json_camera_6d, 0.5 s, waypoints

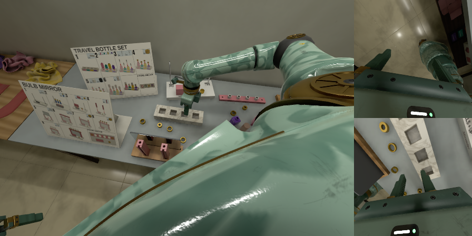R 55 -42 629, -3 61 79, 39 -72 57, 40. L -461 324 356, 0 49 87, 82 -50 28, 110. Base. Head -35 60. Camera 657, 0 -50 -87
{"right": {"position": [0.055, -0.042, 0.629], "rotation": [-0.919, -0.326, 0.221, 0.392, -0.721, 0.571], "gripper": 0.040}, "left": {"position": [-0.461, 0.324, 0.356], "rotation": [-0.573, -0.712, 0.406, 0.820, -0.498, 0.282], "gripper": 0.110}, "base": [0.000, 0.000, 0.000], "head": [-0.610, 1.047]}

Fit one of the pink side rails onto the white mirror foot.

{"right": {"position": [0.010, 0.021, 0.566], "rotation": [-0.923, 0.250, -0.293, -0.380, -0.713, 0.589], "gripper": 0.040}, "left": {"position": [-0.461, 0.324, 0.356], "rotation": [-0.573, -0.712, 0.406, 0.820, -0.499, 0.282], "gripper": 0.110}, "base": [0.000, 0.000, 0.000], "head": [-0.610, 1.046]}
